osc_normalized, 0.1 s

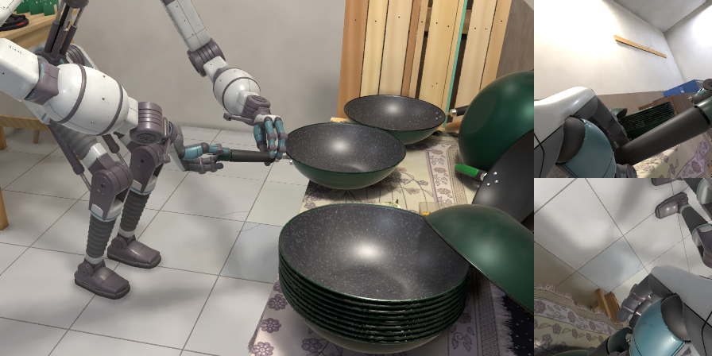R 550 -162 670, 70 69 -19, -53 32 -79, 45, tips 22 25 153, 30 91 155, 6 91 154. L 656 -55 652, 42 -67 -61, -58 32 -75, 23, tips 22 -37 153, 29 -80 155, 6 -81 154. Base. Camera 1251 -1411 1347, -36 81 -46, 91 42 2

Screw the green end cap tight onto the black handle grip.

[0.000, 0.000, 0.000, -0.039, -0.037, 0.011, 0.25, 0.000, 0.000, 0.000, 0.000, 0.000, 0.000, 0.000, 0.000, 0.000, 0.000, 0.000, 0.000, 0.000, 0.000, 0.000, 0.87, 0.000, 0.000, 0.000, 0.000, 0.000, 0.000, 0.000, 0.000, 0.000, 0.000, 0.000, 0.000]
